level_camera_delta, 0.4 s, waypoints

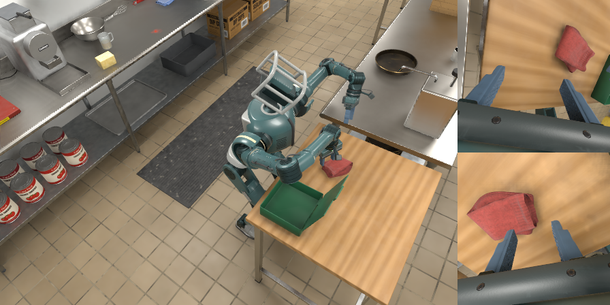R 387 1253 976, 9 99 5, -89 10 -45, 50. L 534 1219 1212, -11 89 -45, -52 -44 -74, 80. Base. Camera 1368, -5 76 64, 100 7 0

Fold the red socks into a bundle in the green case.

R520580515501500499500 L500500499501500500500 B500500500
